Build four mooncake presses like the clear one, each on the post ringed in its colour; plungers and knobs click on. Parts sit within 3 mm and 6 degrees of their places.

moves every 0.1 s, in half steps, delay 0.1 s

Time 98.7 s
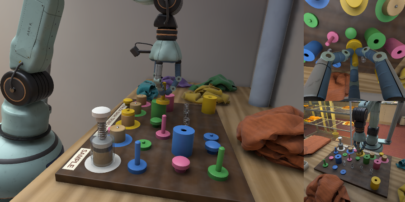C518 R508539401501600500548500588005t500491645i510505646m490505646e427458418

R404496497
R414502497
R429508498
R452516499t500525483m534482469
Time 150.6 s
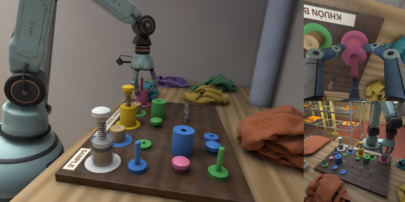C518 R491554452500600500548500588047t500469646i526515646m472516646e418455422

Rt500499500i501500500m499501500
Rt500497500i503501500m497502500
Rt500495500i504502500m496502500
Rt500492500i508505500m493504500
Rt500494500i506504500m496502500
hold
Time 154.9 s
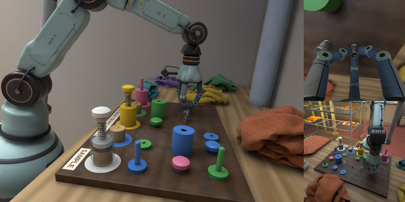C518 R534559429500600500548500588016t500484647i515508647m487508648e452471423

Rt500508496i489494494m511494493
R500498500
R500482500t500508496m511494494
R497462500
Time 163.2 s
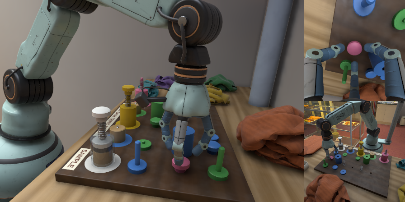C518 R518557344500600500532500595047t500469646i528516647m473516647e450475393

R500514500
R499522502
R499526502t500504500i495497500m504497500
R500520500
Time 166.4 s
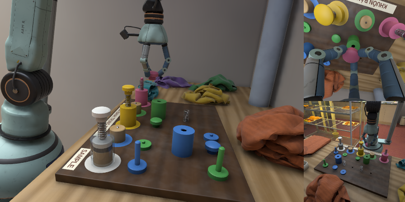C518 R499529420500600499543501590029t500474646i511510643m477512646e414454420

R475500603502504501500
R476502599502504501500
R477506587502504501500i481487487m535470470
R483512571502504501500
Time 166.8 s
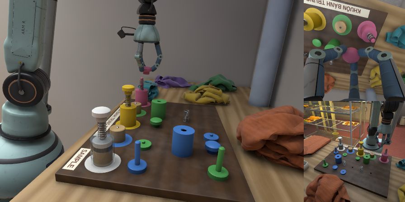C518 R494529442500600499546501589029t500474646i512510643m477512646e411454419

R490520544
R496524517t499531483i482487488
R499516504
hold
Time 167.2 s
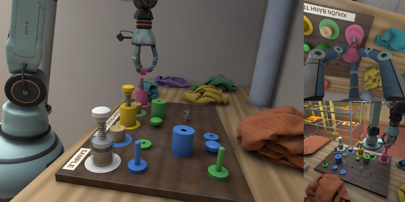C518 R491532452499600500548501588029t500474646i512510644m477513646e413454420

R500500500501500498500t499531483i483487489
hold
hold
R497500503494500495500t499531482i484488489m534469469
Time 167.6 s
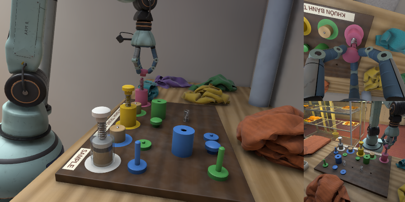C518 R491533452500600500548500588029t500474646i513509644m477513646e413454420

R494500508490500490500
R492506509494500492500t499531482i485488490
R493512505t499532482
R497516503t499532482i486488491
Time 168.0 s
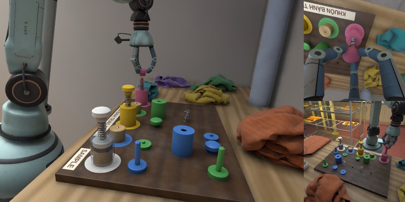C518 R490533453505600496548501588029t500474646i513509644m477512646e411454419

R499516502t499532482
R500514500t499532482i487488492
R500514500t499532482
R500514500t499532482
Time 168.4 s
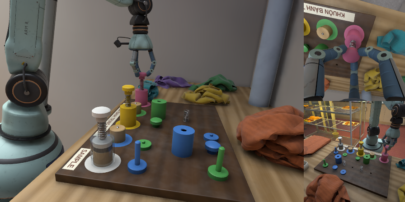C518 R490537454505600496548502588030t500474646i513509644m477512646e412454419

R500516500t499532482i488489492m534468469
R500524500t499532482
R500530500t500531484i472482476m538479473
R500534500
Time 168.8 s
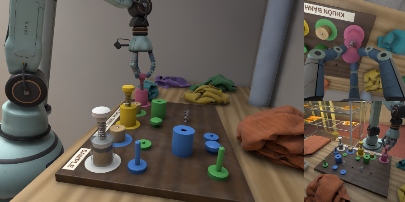C518 R490538454506600496548501588029t500474645i513509644m477512646e412454419

R500534500
R500534500
hold
Ri474482479
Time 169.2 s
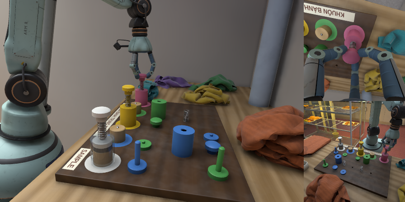C518 R490539454506600495548501588028t500475645i512509642m479515645e412454419

hold
R500530500t500523490i479486486m530481483
R500516500t500508497i492495496m511493496
R500502500t500499500i501500500m499500500
R500502500t500497500i502501500m498501500
R500502500t500495500i505503500m496502500
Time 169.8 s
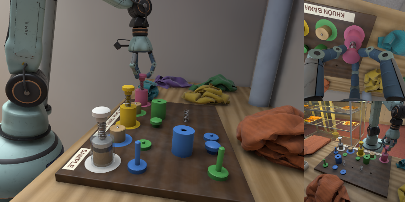C518 R490538454505600495548502588032t500473645i513510643m477516646e412454419

R500502500500500500500t500493500i513506502m495501500
Rt500494501i514506503m495501500
Rt500498501
R501500498i505502502m499500500
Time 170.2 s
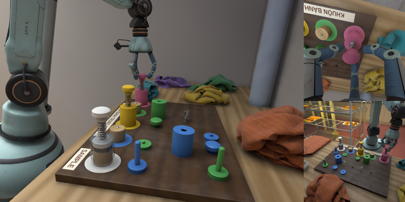C518 R490539454505600495548502588049t500466646i525516645m472517646e412454419

R504496495
R507492495i501500501
R507480495
R506468492
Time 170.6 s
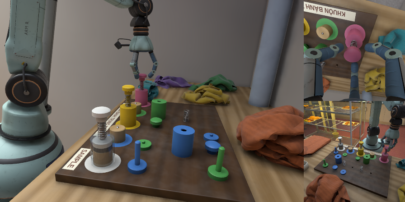C518 R491537453505600495548502588051t500466646i529517646m471517646e412454419

R514466480500502500500t500504499i493496498m506496499
R524468468t500499501i499499500m500500501
R539476452502504501500t500506499i492495498m507495498
R549482440502504501500t500499501i503502501m497501501
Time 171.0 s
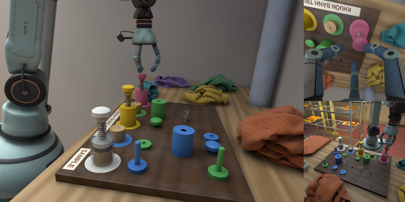C518 R494530448505600496549501587046t500467646i526515646m474516646e412454419

R558488426502504501500
R562494419502506501500
R564498416499506502500
R563502417499506502500
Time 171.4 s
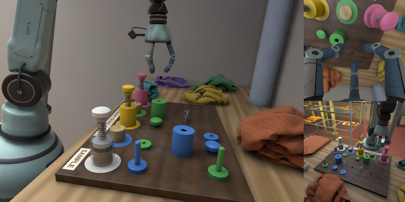C518 R507528431503600498552501585049t500468647i528516647m472516647e419455421

R564506416500506500500
R564508416500506500500
R563512417500506500500
R564516418500506500500
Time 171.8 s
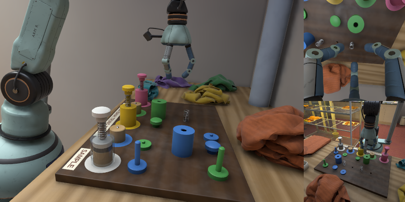C518 R520529413502600498556501583050t500467647i528516647m471516647e432460420

R563522420500506500500
R562528419500506500500
R559538422502506501500
R557548428
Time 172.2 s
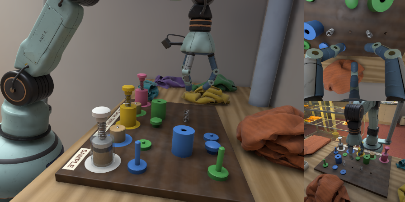C518 R534534395500600499559501580050t500467647i528517647m471516647e447468414

R549562437500504500500
R540572448500504500500
R528574463
R516568480500502497500
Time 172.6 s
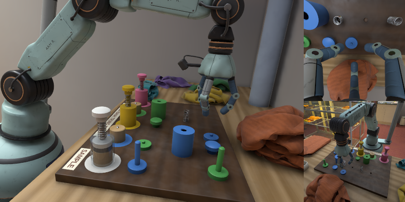C518 R544548382499600500562500579050t500467647i528517647m471516647e460480406

R506554492
R501536498
R500518500
hold
